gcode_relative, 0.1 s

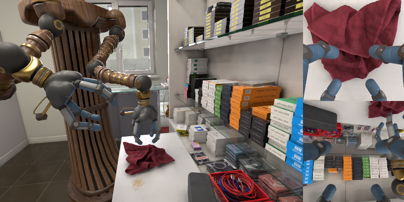R 710 -379 1118, 40 67 -62, -35 74 57, 109, tips 0 -65 179, 64 0 179, 0 64 179, -64 0 179. L 657 -112 889, 0 1 -100, -100 -7 0, 79, tips 0 51 179, 48 0 178, 0 -48 178, -48 0 178. Camera 1159 -672 1273, -61 75 -24, 78 62 -4

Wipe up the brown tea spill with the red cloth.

T1 G91 G1 X4.8 Y-2.6 Z-1.7 A2.1 B-1.8 C0.6 S109.8
T2 G91 G1 X1.5 Y-3.4 Z-15.3 A-0.1 B-0.1 C-1.2 S79.2
